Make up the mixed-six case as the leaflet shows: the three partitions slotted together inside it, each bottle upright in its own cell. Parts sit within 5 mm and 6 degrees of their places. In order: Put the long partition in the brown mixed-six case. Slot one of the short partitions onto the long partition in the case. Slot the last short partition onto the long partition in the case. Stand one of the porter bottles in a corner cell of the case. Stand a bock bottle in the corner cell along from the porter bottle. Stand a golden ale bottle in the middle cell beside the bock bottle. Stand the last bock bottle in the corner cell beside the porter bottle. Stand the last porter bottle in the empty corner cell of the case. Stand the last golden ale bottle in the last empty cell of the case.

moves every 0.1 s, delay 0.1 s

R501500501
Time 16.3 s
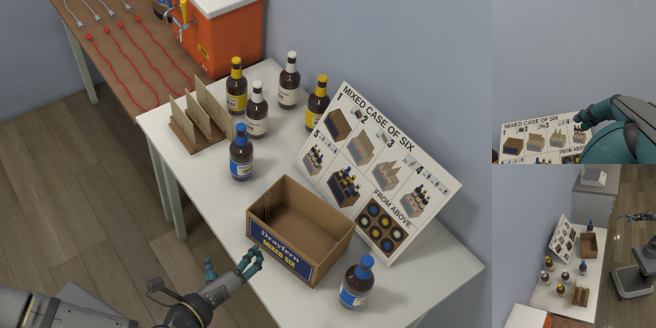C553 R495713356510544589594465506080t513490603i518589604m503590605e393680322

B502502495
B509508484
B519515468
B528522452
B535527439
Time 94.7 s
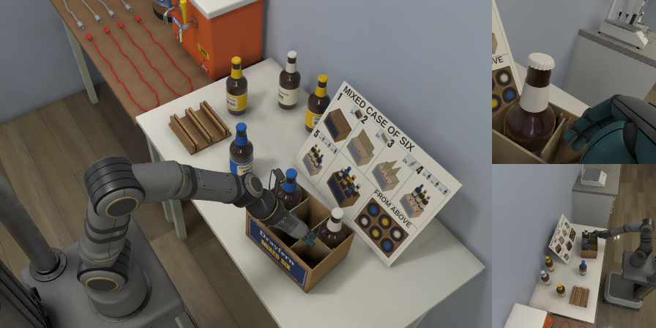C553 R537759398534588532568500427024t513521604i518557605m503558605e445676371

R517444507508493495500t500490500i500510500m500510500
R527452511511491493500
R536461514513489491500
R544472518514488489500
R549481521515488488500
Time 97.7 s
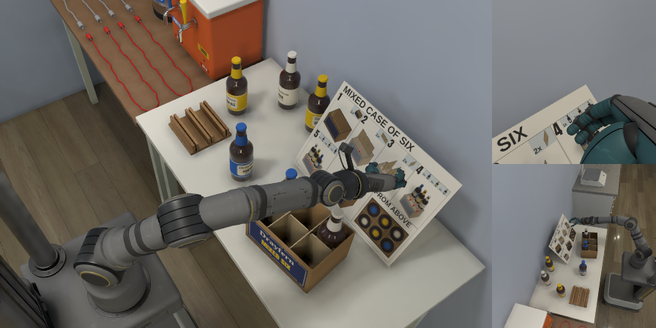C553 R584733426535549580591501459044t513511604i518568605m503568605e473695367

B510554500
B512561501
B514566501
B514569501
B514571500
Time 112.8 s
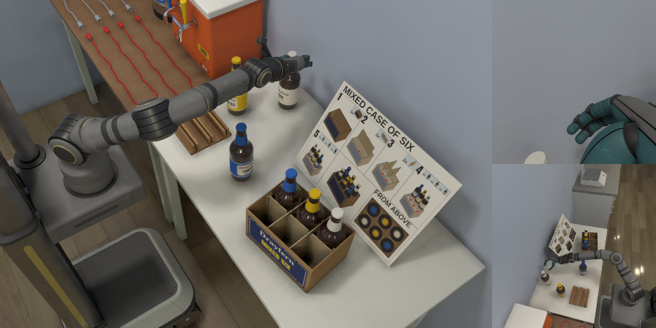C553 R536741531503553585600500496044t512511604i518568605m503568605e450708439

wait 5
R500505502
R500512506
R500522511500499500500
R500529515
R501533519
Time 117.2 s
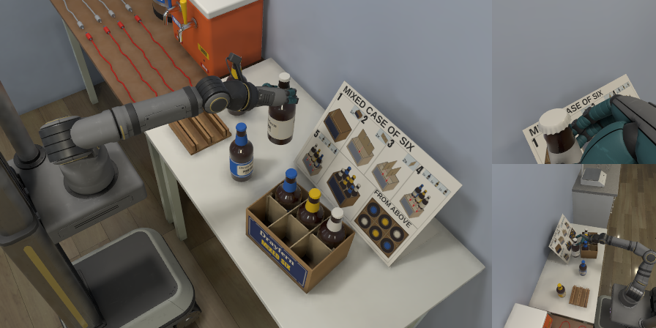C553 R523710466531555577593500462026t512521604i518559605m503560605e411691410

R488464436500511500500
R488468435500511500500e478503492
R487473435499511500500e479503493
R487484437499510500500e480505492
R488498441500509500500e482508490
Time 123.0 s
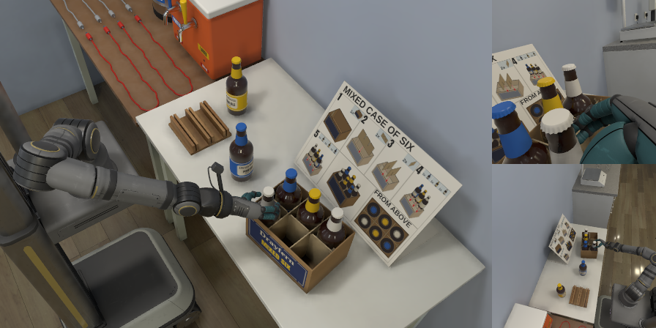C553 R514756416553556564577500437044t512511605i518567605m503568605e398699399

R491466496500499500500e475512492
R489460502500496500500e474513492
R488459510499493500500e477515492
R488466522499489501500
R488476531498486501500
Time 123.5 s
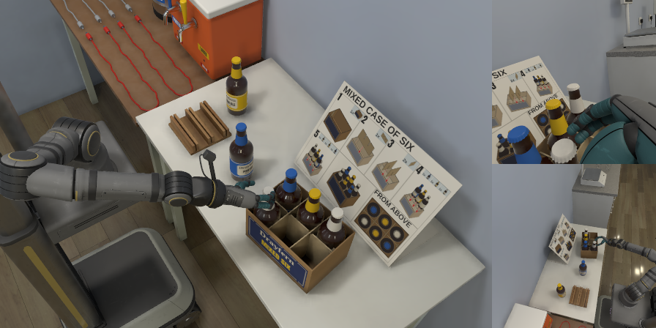C553 R510742417550556566580499440045t512511605i518568605m503568605e389703396

R489488540498482501500
R490497544498479501500
R490503546498477501500
R491505546498476501500e517530486
R490506548498476501500e519524490
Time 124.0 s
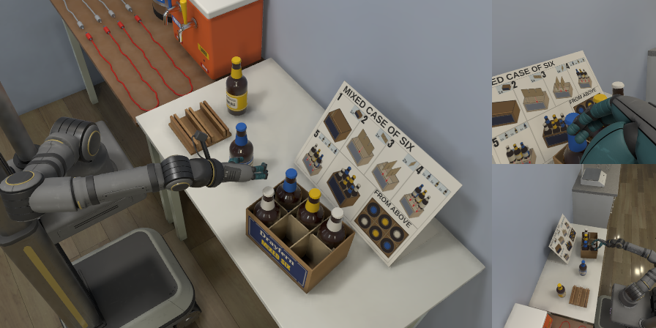C553 R504738433530559575593499464045t512511605i518568605m503568605e388713390

R490506549498478501500
R490506547498481501500
R491505542499484501500
R493505534499488501500
R495504525500492501500
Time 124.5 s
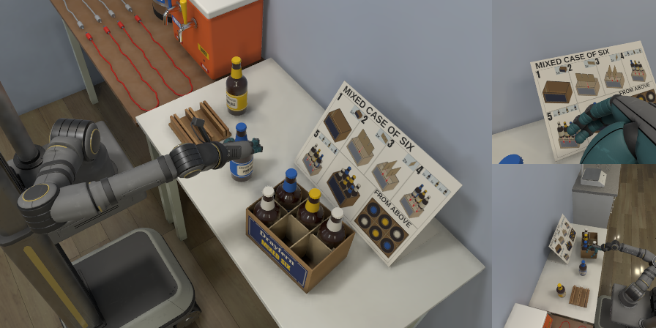C553 R499740452507562579600500491045t512511605i518568605m503568605e396720388

R497502515
R499501506500498500500
R500500502
hold
hold
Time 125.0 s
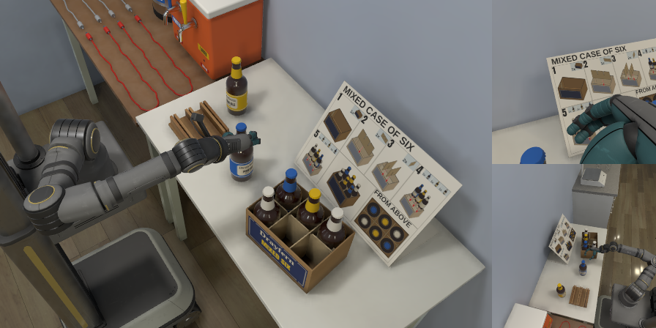C553 R498741457502562579600500497045t512511605i518568605m503568605e399722387

R501506504
R501513507
R501522512
R501528516e507496502
R502532520
R502531522t500503500i500497500m500497500
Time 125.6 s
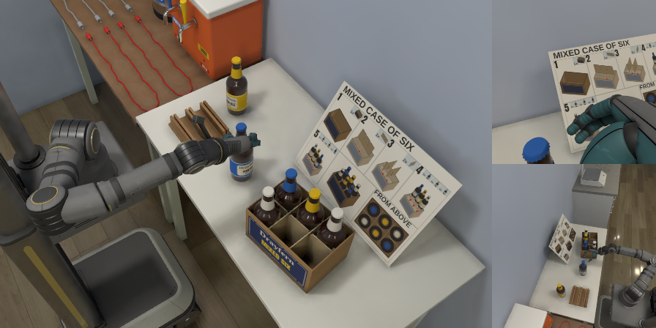C553 R498747460502562579600500497045t512511605i518568605m503568605e400722388

R502526521t500505500i500495500m500495500
R501519518i500495500m500495500
R501511512t500505500i500495500m500495500
Rt500505500i500495500m500495500
Ri500495500m500495500
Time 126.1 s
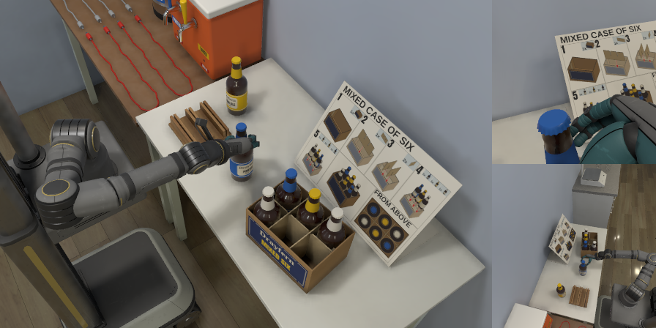C553 R498757467502562579600500497036t512515605i518563605m503564605e405718389

R500500501t500505500i500495500m500495500
Rt501504499i500498499m500499499
Rt501513497i500493498m500496498
Rt502521494i500488497m500493498
Rt502523493i500486496m500492497
Ri499485496m500491497
hold
R501496500t501516496i499489498m500493499
R501490499i500490498
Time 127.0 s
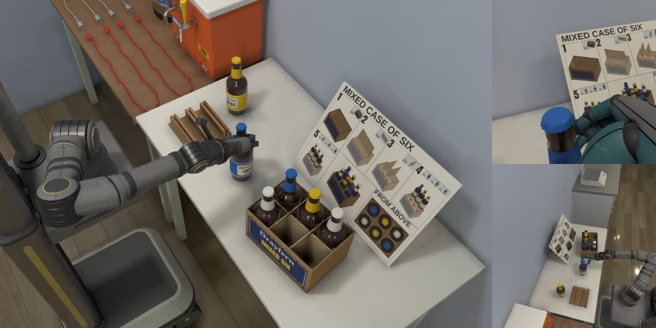C553 R498757468502562579600500497026t513520604i517559605m503559605e405718390

R502479497
R503465495500501500500t503518495i500488497m501492497e495493502
R505452490500503500500t505520494i500487496m501491496e492488503
R507439485500505500500t505523493i499486496m501490496e491484505
R509433481500507500500e491480507
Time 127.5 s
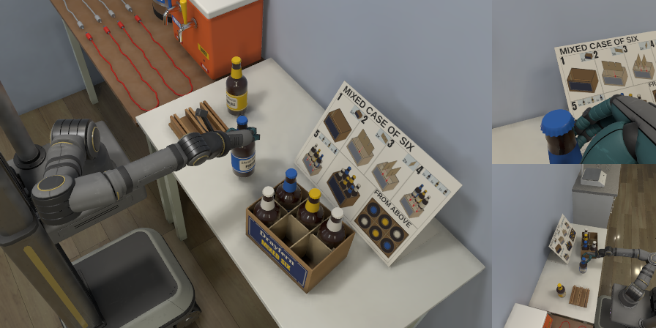C553 R499746466504562578600500495026t511520604i518558605m503559606e404716390

R511430478500510500500t505523493e490476510
R512432475500514500500e489471514
R513434472500517500500e489468517
R514438469500519500500e490468519
R516442465500520500500e493469521
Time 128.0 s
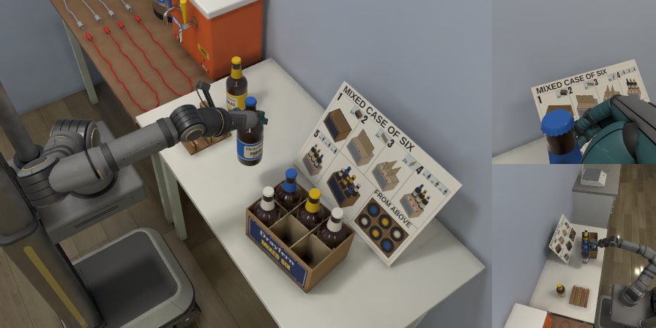C553 R504721457515562577598501480026t511520604i517558605m503559605e399706394

R519448460500520500500e497472521
R522454454499521500500
R525462449499521500500
R527470446499521500500
R529478443499521500500t506523493m500491497
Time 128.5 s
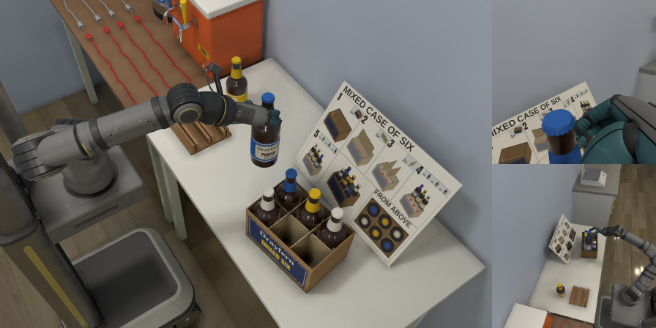C553 R514700438538563568587501451026t511520604i517558605m503559605e398695402

R530486441499521500500e518490515
R531494439499522500500e521492514
R531500439499522500500e524496512
R530506440499521500500e527500508
R529513442499520500500
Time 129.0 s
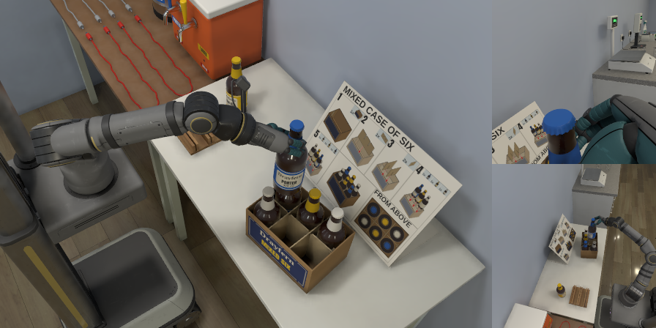C553 R528696413556564553568501427026t512519604i517558605m503559605e406691408

R527523447499518500500
R524534453499515500500
R520541462499512500500
R515545472499509500500
R509541482499506500500
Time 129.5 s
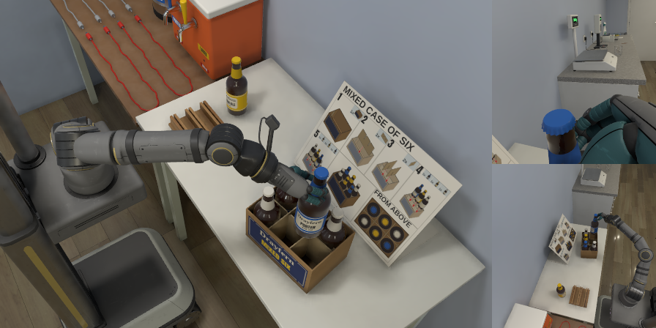C553 R539707392566564539551501414026t512519604i517558605m503559605e416695408

R505533491
R502522496
hold
hold
hold
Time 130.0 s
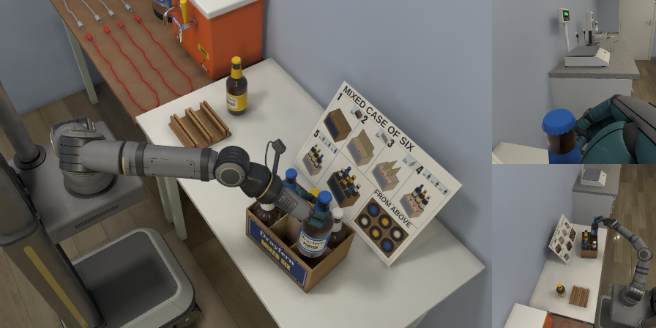C553 R541719388567564536547500412026t512519604i517558605m503559605e418697407

hold
hold
hold
R499497501
hold
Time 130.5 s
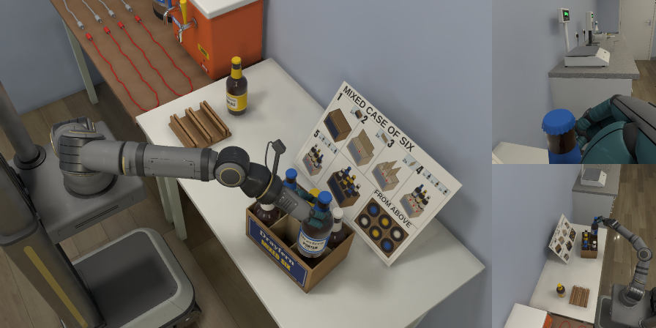C553 R541719388567564536547500412026t512519604i517558605m503559605e418697407

hold
R498503501
R497509502
R497514501
R498515500
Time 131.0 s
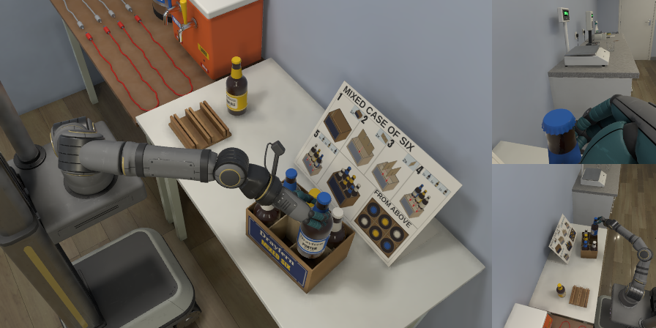C553 R540721388567564536547500412026t512519604i517558605m503559605e418697407

R499515499
R499516498
R499521500
R499528501
R499537502
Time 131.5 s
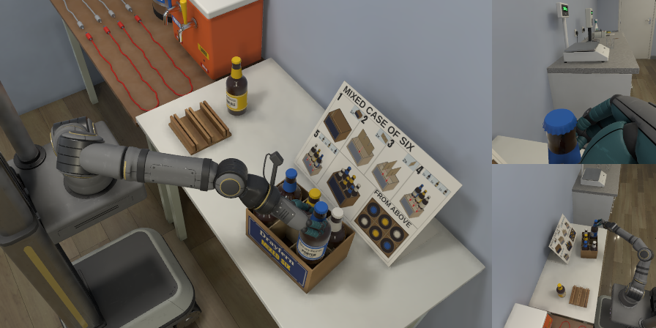C553 R540729388567564536547500412026t512519605i517558605m503559605e417698406

R499545502
R499548502
R499547501e514498510
R499539501e515497512
R499530501e513498510
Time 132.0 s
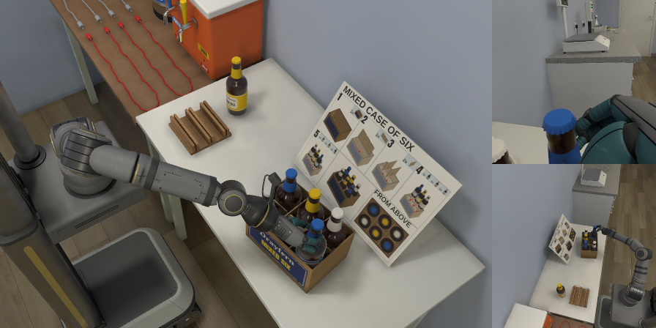C553 R540748388567564536547500412026t512519605i517558605m503559605e420698407

R498520501e508500505
R499513502t503518495i500489497m501494498e504502501
R499506501t501506499i500496499m500498499
Rt500499500i500501500m500501500
R499500501t500499500m500501500
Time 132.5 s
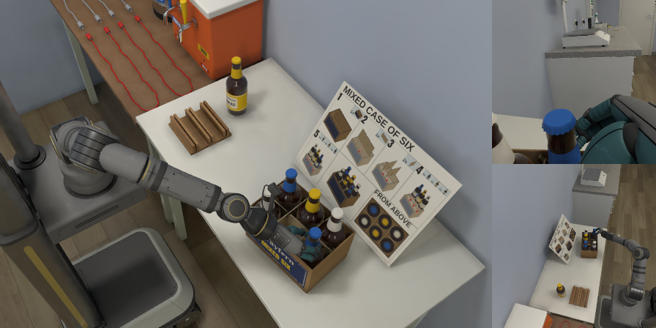C553 R540756388567564536547500412027t512519605i517558605m503559605e424698409

Rt501499500i500502500m500502500
Rt501499500i500503500m500503500
Rt501495500i500506500m500506500
Rt501493500i500507500m500506500
Rt501494499i501505500
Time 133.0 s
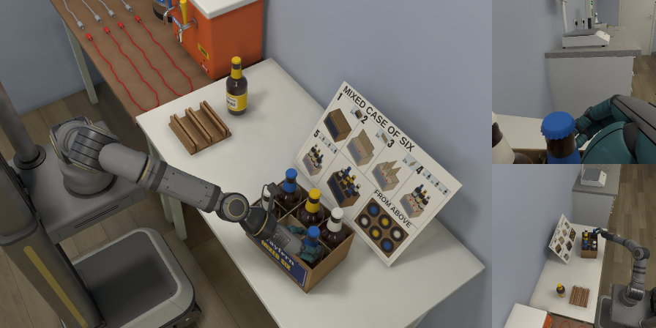C553 R540756388567564536547500412037t512514605i517563605m503564605e423698409

Rt501498500
Rt500501500
hold
Rm501500500
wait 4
R501500500
hold
hold
hold
R498494500t500499500i500501500m500501500
